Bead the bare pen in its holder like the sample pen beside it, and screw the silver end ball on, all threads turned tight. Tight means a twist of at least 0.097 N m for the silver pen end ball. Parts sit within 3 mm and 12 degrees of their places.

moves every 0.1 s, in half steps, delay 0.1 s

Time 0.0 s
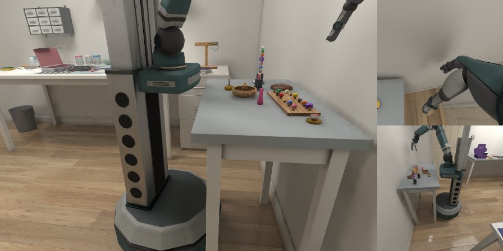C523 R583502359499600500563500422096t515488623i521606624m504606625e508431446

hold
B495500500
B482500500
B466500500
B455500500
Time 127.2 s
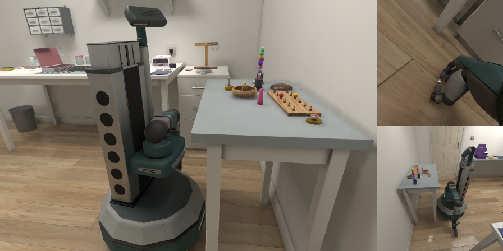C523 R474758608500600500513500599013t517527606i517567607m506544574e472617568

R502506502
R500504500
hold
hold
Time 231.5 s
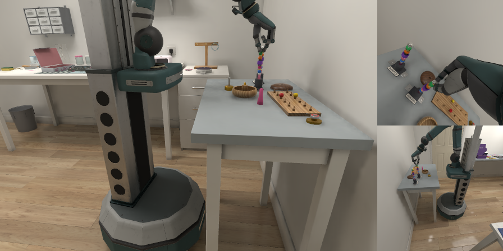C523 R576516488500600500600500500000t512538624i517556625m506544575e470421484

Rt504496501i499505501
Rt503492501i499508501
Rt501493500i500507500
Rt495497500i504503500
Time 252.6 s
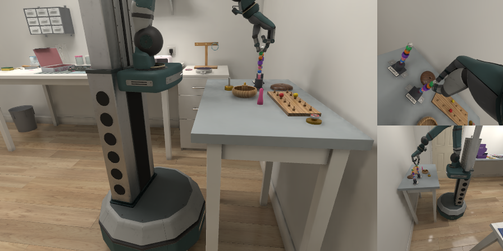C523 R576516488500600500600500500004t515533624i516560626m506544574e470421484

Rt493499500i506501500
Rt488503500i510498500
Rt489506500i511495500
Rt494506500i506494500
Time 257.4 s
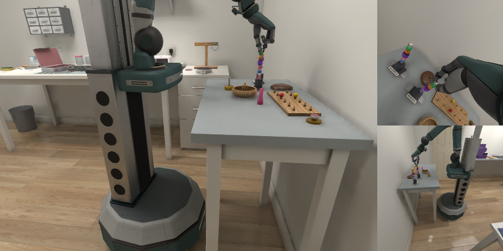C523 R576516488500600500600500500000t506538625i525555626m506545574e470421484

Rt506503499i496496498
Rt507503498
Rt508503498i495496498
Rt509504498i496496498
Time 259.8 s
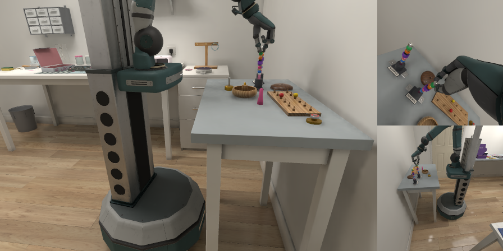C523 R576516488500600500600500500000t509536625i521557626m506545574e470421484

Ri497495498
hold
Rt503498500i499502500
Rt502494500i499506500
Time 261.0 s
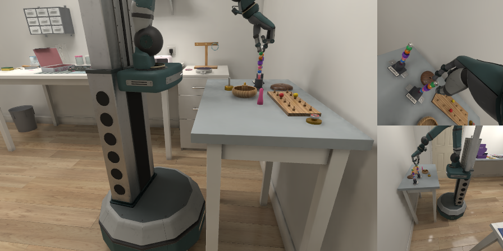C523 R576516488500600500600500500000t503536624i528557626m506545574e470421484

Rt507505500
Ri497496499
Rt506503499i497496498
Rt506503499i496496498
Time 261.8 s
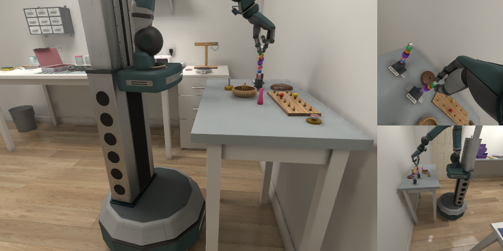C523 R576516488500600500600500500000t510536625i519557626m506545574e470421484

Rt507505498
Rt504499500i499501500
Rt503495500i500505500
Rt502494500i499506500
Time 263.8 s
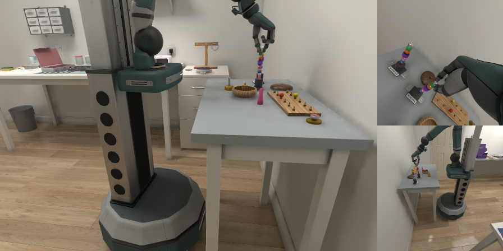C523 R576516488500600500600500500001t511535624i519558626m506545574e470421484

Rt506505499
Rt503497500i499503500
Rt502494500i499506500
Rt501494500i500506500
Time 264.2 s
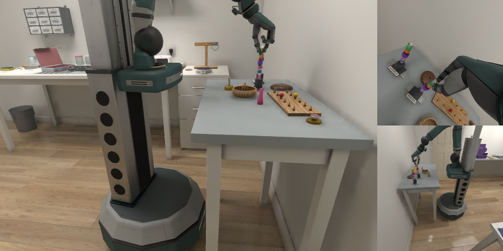C523 R576516488500600500600500500002t515534624i516559626m506545574e470421484

Rt496497500i504503500
Rt490501500i509499500
Rt488505500i511495500
Rt491507500i508494500
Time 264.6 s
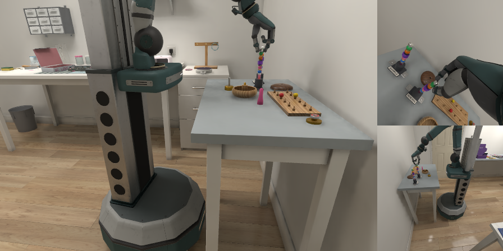C523 R576516488500600500600500500007t509531624i522562626m506545574e470421484

Rt497507500i502494500
Rt503507500i497493499
Rt506507499i495492498
Rt507504500i497495499
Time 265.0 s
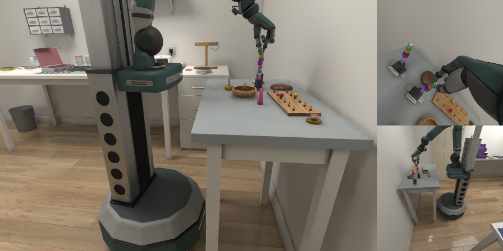C523 R576516488500600500600500500000t505538625i525555626m506545574e470421484

Ri498496499
Rt506503499i497496498
Rt506503499
Rt507503498i496496498
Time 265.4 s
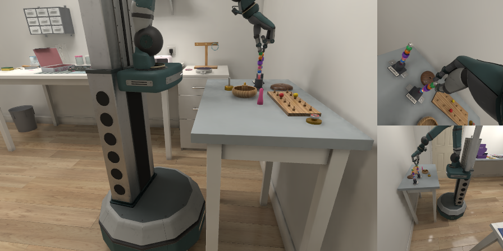C523 R576516488500600500600500500000t507538625i523555626m506545574e470421484

Rt508503498i496496498
Rt509504498i496496498
Ri496495498
Rt507506499
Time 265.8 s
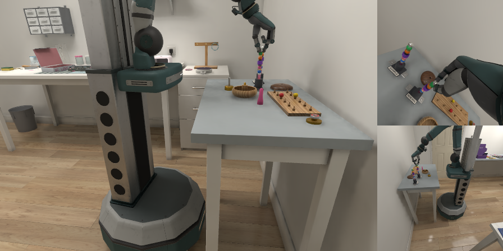C523 R576516488500600500600500500001t512535624i518557626m506545574e470421484

Rt504499500i499502500
Rt502495500i499505500
Rt501494500i499506500
Rt498496500i502504500
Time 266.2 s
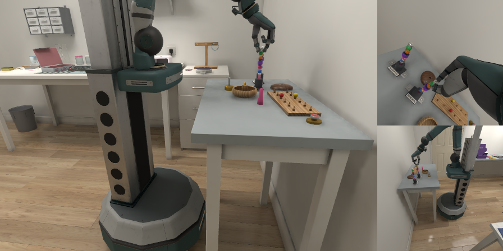C523 R576516488500600500600500500005t516532624i515560626m506545574e470421484

Rt492500500i507501500
Rt489504500i511497500
Rt489506500i510494500
Rt495506500i505494500
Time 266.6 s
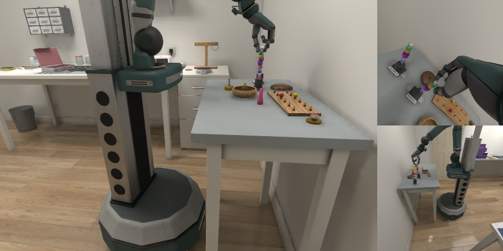C523 R576516488500600500600500500005t507532624i524561626m506545574e470421484

Rt501507500i499493500
Rt506508500i496492499
Rt507505500i496494499
hold
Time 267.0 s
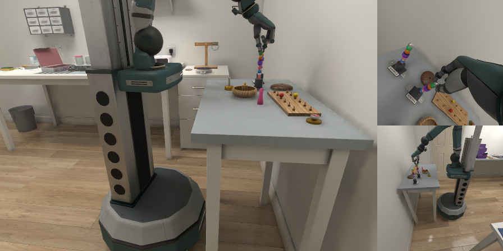C523 R576516488500600500600500500000t506539625i525554626m506545574e470421484

Rt506503499i497496498
Rt506503499i497496498
Rt507503499i496497498
Rt508503498i496496498
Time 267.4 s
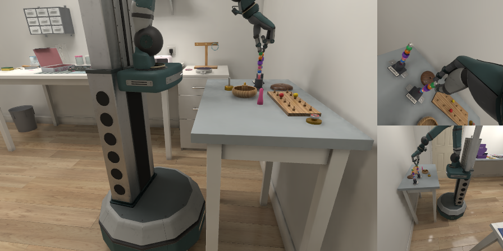C523 R576516488500600500600500500000t507537624i523556626m506545574e470421484

Rt508504498i495496498
Rt508505498i496495498
hold
Rt504499500i498501500
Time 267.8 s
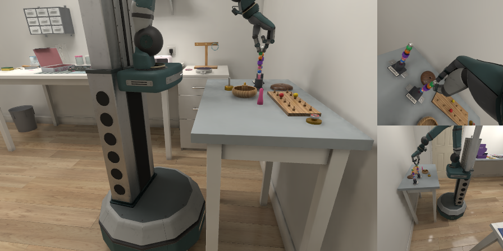C523 R576516488500600500600500500000t513536624i517557626m506545574e470421484

Rt503496500i499504500
Rt502494500i499506500
Rt500495500i501504500
Rt494498500i505502500
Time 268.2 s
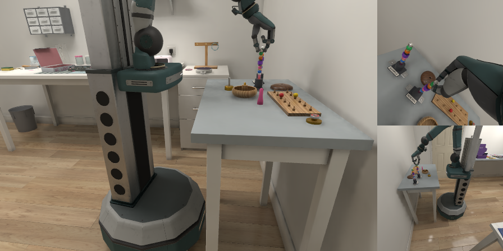C523 R576516488500600500600500500006t516531624i515561626m506545574e470421484

Rt490502500i510498500
Rt488506500i511495500
Rt492507500i507494500
Rt498507500i501494499
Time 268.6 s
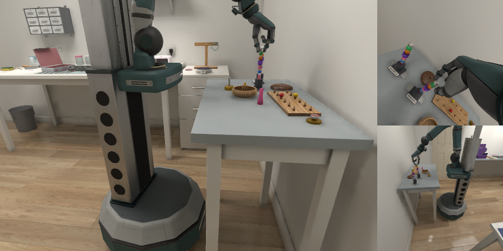C523 R576516488500600500600500500004t505533624i526559626m506545574e470421484

Rt505507500i497493499
Rt507507499i496492498
Rt506504500i496495499
Rt506503500i497496499
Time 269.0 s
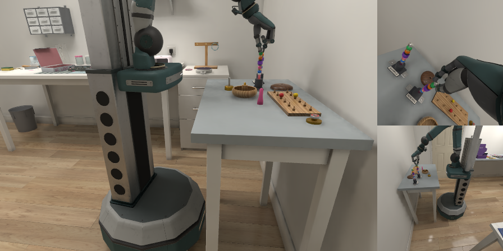C523 R576516488500600500600500500000t506539624i525554626m506545574e470421484

Rt506503499i497496498
Rt507503499i497496498
Rt508503498i496496498
R500500500i495496498
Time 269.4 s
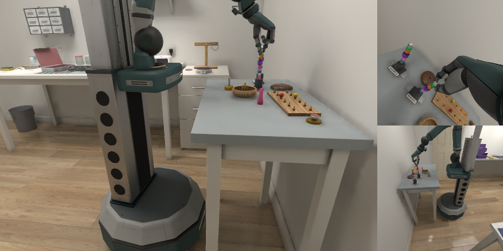C523 R576516488500600500600500500000t508537624i522556626m506545574e470421484

Rt508504498
Rt508505499i497495499
hold
Rt503498500i498502500
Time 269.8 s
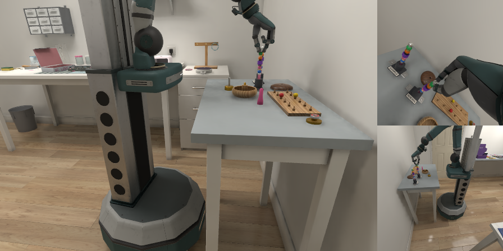C523 R576516488500600500600500500000t514535624i517557626m506545574e470421484

Rt502494500i499506500
hold
Rt497497500i503504500
Rt491500500i508500500
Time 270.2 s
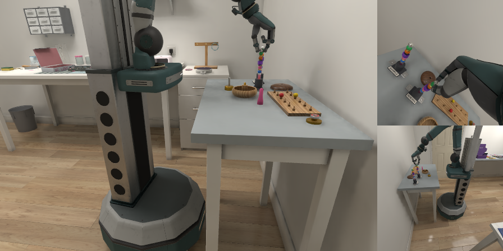C523 R576516488500600500600500500007t516531624i516562626m506545574e470421484

Rt488504500i511496500
Rt490506500i510494500
Rt496507500i504494499
Rt502508500i498493499
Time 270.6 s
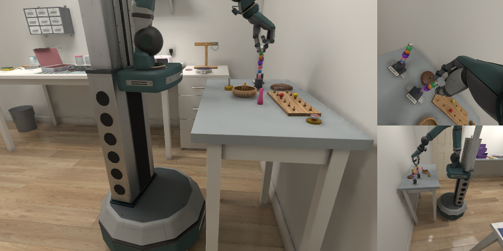C523 R576516488500600500600500500002t503534624i528558626m506545574e470421484

Rt506508499i495492498
Rt507505500i496495499
Ri497496499
Rt506503500i497496499
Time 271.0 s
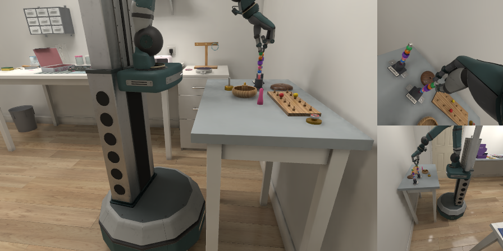C523 R576516488500600500600500500000t506539625i524555626m506545574e470421484

Rt507503499i497496498
Rt507503498i496496498
Rt508503498i496496498
Rt509504498i496496498
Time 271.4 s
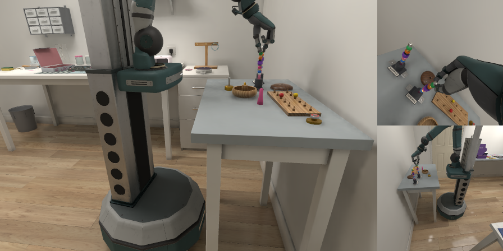C523 R576516488500600500600500500000t508537624i521557626m506545574e470421484

Ri496495498
Rt507505498
Rt503498500i498502500
Rt503495500i499505500
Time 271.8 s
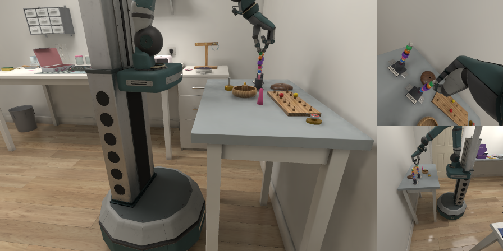C523 R576516488500600500600500500000t514536624i516556626m506545574e470421484

Rt502494500i499506500
Rt499496500i501504500
Rt493499500i506501500
Rt489503500i511498500
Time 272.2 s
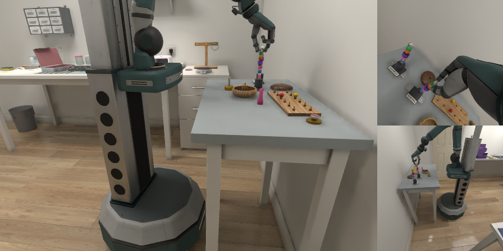C523 R576516488500600500600500500008t515530624i516562626m506545574e470421484

Rt489506500i511495500
Rt493506500i506494500
Rt500507500i500493499
Rt505507500i496492499
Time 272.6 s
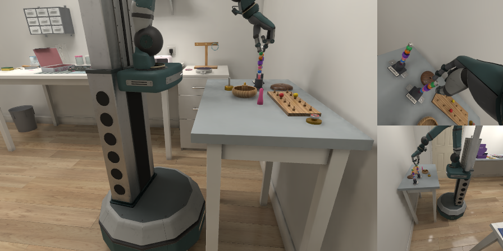C523 R576516488500600500600500500000t503536624i528557626m506545574e470421484

Rt506507500i495493499
Rt506504500i497496499
hold
Rt506503499i497497498
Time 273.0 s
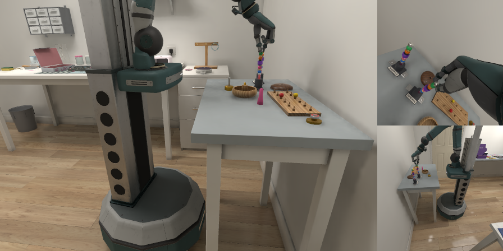C523 R576516488500600500600500500000t506539625i524555626m506545574e470421484

Rt507503499
Rt507503499i496496499
Rt508503499
Ri497495498
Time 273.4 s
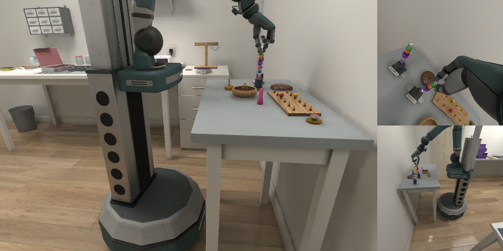C523 R576516488500600500600500500000t509537624i521557627m506545574e470421484

Rt507504499i497495498
hold
Rt502496500i499503500
Rt501493500i501506500
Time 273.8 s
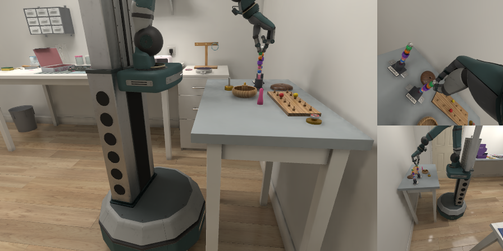C523 R576516488500600500600500500000t513537624i517557626m506545574e470421484

Rt500494500
R500500500t496497500i504503500
Rt492502500i507499500
Rt491505500i509496500
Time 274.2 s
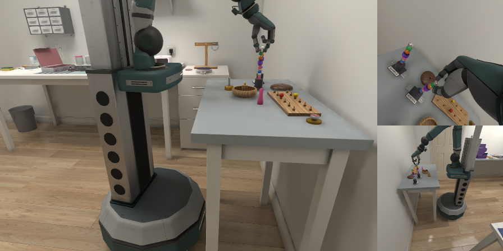C523 R576516488500600500600500500008t511530624i520562626m506545574e470421484

Rt493506500i506494500
Rt499506500i502494500
Rt504507500i497493499
Rt506508499i495492498
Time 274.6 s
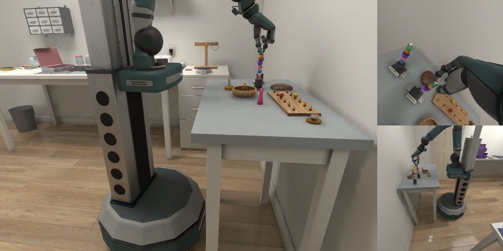C523 R576516488500600500600500500000t504537625i527556626m506545574e470421484

Rt506504500i496495499
hold
hold
Rt505503499i498496498
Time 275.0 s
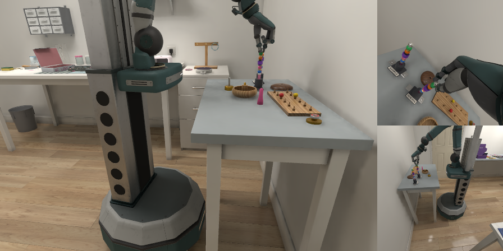C523 R576516488500600500600500500000t506538625i524555627m506545574e470421484

hold
Rt506503499
hold
Ri498496498
